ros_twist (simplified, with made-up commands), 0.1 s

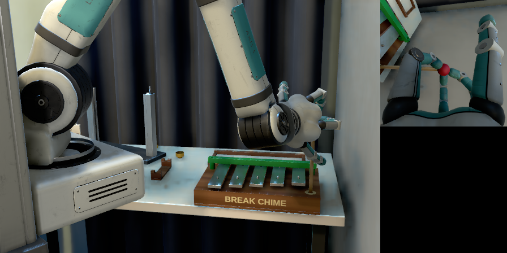R 567 -185 213, 97 19 -14, 24 -81 53, 20, tips 0 -18 133, 96 -31 142, 11 15 132, -11 15 132, -89 -29 145. Base. Camera -286 -704 448, 66 71 -25, 73 -69 -2

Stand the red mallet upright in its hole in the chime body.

twist: {linear: {x: -0.003, y: 0.001, z: -0.040}, angular: {x: 0.00, y: 0.00, z: 0.00}}
gripper: {position: 0.005}
thumb: {thumb_x: 0.000, thumb_y: 0.000, thumb_z: 0.000}
index: {index_x: 0.000, index_y: 0.000, index_z: 0.000}
middle: {middle_x: 0.000, middle_y: 0.000, middle_z: 0.000}
ring: {ring_x: 0.000, ring_y: 0.000, ring_z: 0.000}
little: {little_x: 0.000, little_y: 0.000, little_z: 0.000}
cmd_vel: {linear: {x: 0.000, y: 0.000}, angular: {z: 0.00}}
